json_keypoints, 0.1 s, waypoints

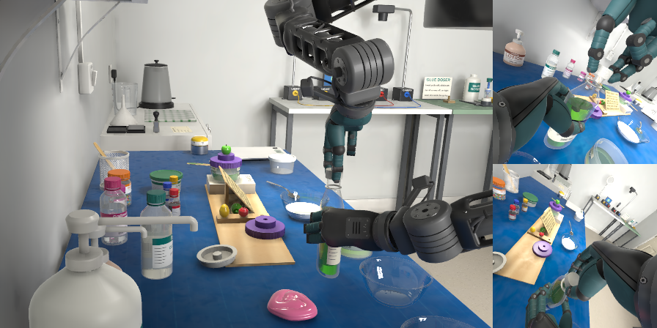R 290 39 195, 0 0 -100, -21 -98 0, 23, tips 15 23 124, 24 61 126, 7 61 126, -10 43 55. L 291 43 89, -4 -89 -46, -99 9 -10, 33, tips 16 -24 124, 21 -72 125, 3 -71 125, -12 -69 121. Base. Camera 584 889 433, -15 -96 -25, -99 14 3
{"right": {"points": [290.0, 39.8, 315.1, 294.7, 60.5, 195.0, 285.7, 18.3, 195.1], "thumb": [14.7, 23.1, 124.5], "index": [23.9, 61.5, 125.6], "middle": [6.7, 61.0, 125.8], "ring": [-10.1, 43.0, 55.0]}, "left": {"points": [294.9, 149.2, 144.4, 264.4, 45.3, 86.4, 316.8, 40.3, 91.7], "thumb": [16.3, -23.5, 124.3], "index": [21.0, -71.7, 125.0], "middle": [2.8, -71.2, 125.4], "ring": [-12.5, -69.5, 120.9]}, "base": [0.0, 0.0, 0.000]}

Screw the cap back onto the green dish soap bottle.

{"right": {"points": [291.1, 39.6, 309.6, 293.4, 52.6, 189.5, 287.4, 26.1, 189.6], "thumb": [15.5, 36.6, 121.9], "index": [22.3, 54.2, 122.9], "middle": [6.3, 53.6, 122.7], "ring": [-10.1, 43.0, 55.1]}, "left": {"points": [295.6, 148.8, 143.5, 271.9, 43.7, 87.4, 309.5, 40.1, 91.0], "thumb": [18.3, -58.4, 111.2], "index": [20.8, -53.4, 119.9], "middle": [4.2, -58.7, 121.1], "ring": [-12.2, -66.2, 120.1]}, "base": [-0.1, 0.0, 0.000]}
